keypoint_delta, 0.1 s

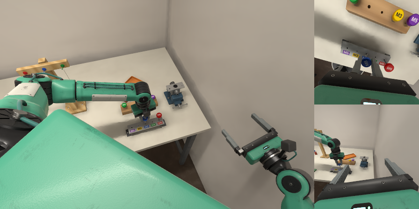R 288 513 281, -37 16 92, 89 -23 40, 110. L -65 753 457, 0 100 0, 89 0 45, 29. Camera 854, 0 81 59, 100 0 0

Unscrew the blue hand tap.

R500500500500500500500500500 L501500500481500513518500487
